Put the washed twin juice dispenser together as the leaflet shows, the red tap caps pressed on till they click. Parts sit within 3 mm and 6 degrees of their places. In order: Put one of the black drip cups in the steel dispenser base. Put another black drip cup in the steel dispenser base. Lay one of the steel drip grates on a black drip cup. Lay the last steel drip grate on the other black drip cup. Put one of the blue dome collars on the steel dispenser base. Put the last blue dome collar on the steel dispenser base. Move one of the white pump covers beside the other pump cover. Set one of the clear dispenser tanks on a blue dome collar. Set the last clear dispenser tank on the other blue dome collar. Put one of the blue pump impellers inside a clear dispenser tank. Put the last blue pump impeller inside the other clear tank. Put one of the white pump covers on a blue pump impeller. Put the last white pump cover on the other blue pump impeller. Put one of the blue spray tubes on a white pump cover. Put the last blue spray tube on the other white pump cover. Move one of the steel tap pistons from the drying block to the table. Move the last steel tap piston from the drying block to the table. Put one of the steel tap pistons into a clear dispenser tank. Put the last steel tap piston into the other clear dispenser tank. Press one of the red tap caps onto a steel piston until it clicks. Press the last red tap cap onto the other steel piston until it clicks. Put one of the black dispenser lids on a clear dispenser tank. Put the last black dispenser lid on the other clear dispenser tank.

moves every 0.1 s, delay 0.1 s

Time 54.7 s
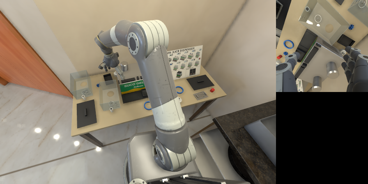C555 R457660406506599509427498568144t500415676i530583678m500583678r470582678e507549330

B522500500
B537500500
B548500500
B553500500
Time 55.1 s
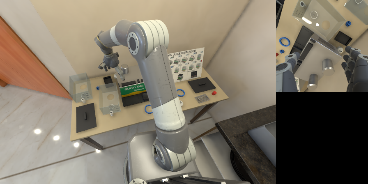C555 R457660406506599509427498568144t500415676i530583678m500583678r470582678e507548330

B554500500
B549500499
B540500499
B526500500
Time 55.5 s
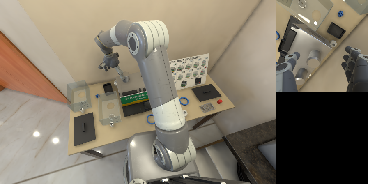C555 R457660406506599509427499568144t500415676i530583678m500583678r470582678e507549329

B511500500
hold
hold
hold
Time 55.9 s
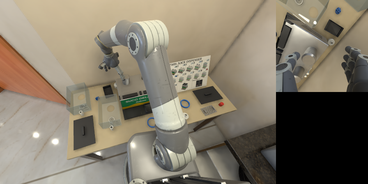C555 R456660406506599509427498568144t500415676i530583678m500583678r470582678e507549330

hold
hold
hold
R494503500500503500500
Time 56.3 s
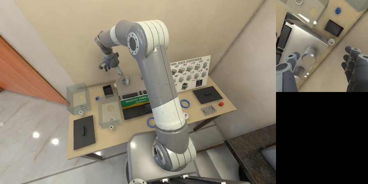C555 R457660406506599509427498568144t500415676i530583678m500583678r470582678e507549330

R486507501500506500500
R479517502500508500500
R475527502500510500500
R473535502500511500500
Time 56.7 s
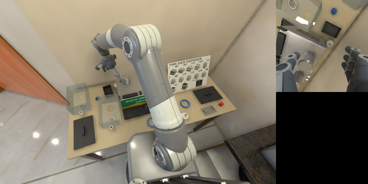C555 R448667407507599508436499577144t500415676i530583678m500583678r470582678e500555333

R473537502500512500500
R474539502500512500500
R475540502501510501500
R477542502501509501500
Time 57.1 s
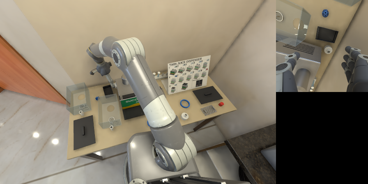C555 R436685408509599506451499587144t500415676i530583678m500583678r470582678e489570339

R479542501501509501500
R483542501501507501500
R486539502501505501500
R492531502501504500500
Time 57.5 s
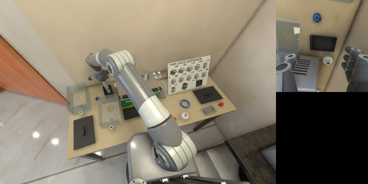C555 R428703408509599505461499592144t500415676i530583678m500583678r470582678e481586342

R497521500
R499510500500500501500
hold
hold
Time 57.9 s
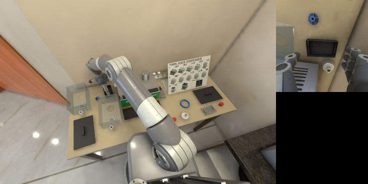C555 R427709409509599505463499593144t500415676i530583678m500583678r470582678e479591342

hold
R500507500
R501514500
R501519500
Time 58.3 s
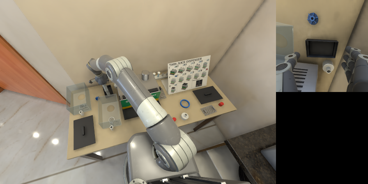C555 R427712408509599505463499593144t500415676i530583678m500583678r470582678e479593343

R500520500
R500520499
R500516500
R500511500
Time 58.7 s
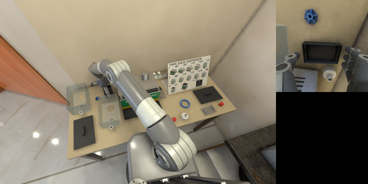C555 R427721408509599505463499593144t500415676i530583678m500583678r470582678e478599344

R500508500
hold
hold
hold
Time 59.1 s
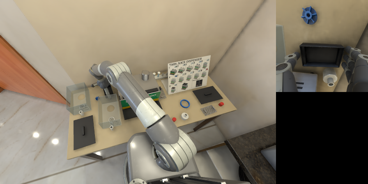C555 R427723408509599505463499593144t500415676i530583678m500583678r470582678e477600344

hold
Rt500505500i500496500m500495500r500496500
Rt500506500i500495500
Ri500495500m500495500r500496500
Rt500503500i500495500m500495500r500496500
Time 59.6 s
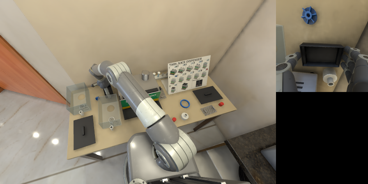C555 R427723408509599505463499593131t500421676i530576678m500576678r470576678e477600344

Ri500495500m500495500r500496500
Rt500502500i500495500m500495500r500496500
Rt500503500i500495500m500495500r500496500
Rt500499500i500499500m500499500r500496500
Ri500501500m500501500r500496500
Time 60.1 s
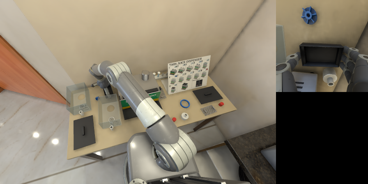C555 R427723408509599505463499593128t500421675i530572678m500572678r470572678e477600344

Rt500506501i500498500m500497500r500499500
Rt500518503i500492501m500491501r500495501
Rt500527503i500486502m500486502r500490502
Rt500529503i500485502m500485502r500487502
Rt500529501i500484501m500483501r500485501
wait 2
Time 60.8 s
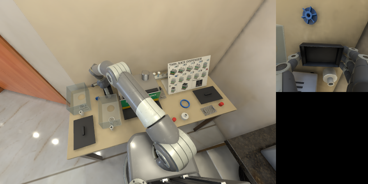C555 R427723408509599505463499593124t500424676i530571678m500571678r470571678e477600344

Rt500529502
R501498500
R500490500
R500479499
R501467497500499500500
